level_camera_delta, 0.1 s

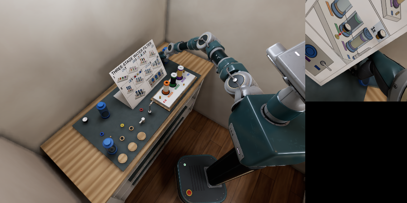R 63 913 1003, 7 99 11, -91 2 42, 22, tips 15 29 124, 23 66 125, 6 66 125, -10 41 66, -21 39 60. Base. Camera 954, 0 82 57, 100 0 0

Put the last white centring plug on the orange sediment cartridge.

R502508499500500500494t500503500i500496500m500495500r500500500l500500500 B500500500
